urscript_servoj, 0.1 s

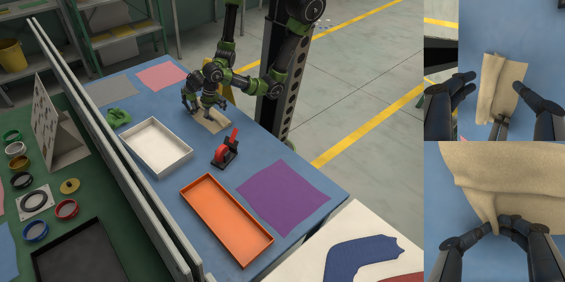R joints -28 12 94 -42 -113 -87, 498 -76 13, 0 0 -100, -19 98 0, 8, tips 0 -11 140, 12 14 143, -12 15 143. L joints -16 10 113 -7 -106 -161, 457 108 96, -38 -4 -93, 92 10 -38, 63, tips 0 40 145, 12 -39 147, -12 -39 147. Torso joints 598. Base. Camera 1062 915 944, -40 -57 -72, -80 60 -3
servoj([-0.4907, 0.2130, 1.6324, -0.7325, -1.9711, -1.5197]) # right
rq_move(239) # right
set_thumb([0.000, -0.011, 0.140]) # right
set_index([0.012, 0.014, 0.143]) # right
set_middle([-0.012, 0.015, 0.143]) # right
servoj([-0.2759, 0.1703, 1.9736, -0.1212, -1.8510, -2.8109]) # left
rq_move(128) # left
set_thumb([0.000, 0.040, 0.145]) # left
set_index([0.012, -0.039, 0.147]) # left
set_middle([-0.012, -0.039, 0.147]) # left
set_torso([0.598])
set_base([0.000, 0.000, 0.0000])

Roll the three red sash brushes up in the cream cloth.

servoj([-0.4948, 0.2109, 1.6315, -0.7320, -1.9722, -1.5147]) # right
rq_move(211) # right
set_thumb([0.000, -0.021, 0.144]) # right
set_index([0.012, 0.022, 0.146]) # right
set_middle([-0.012, 0.022, 0.146]) # right
servoj([-0.2757, 0.1713, 1.9716, -0.1209, -1.8502, -2.8109]) # left
rq_move(127) # left
set_thumb([0.000, 0.041, 0.146]) # left
set_base([0.000, 0.000, -0.0001])
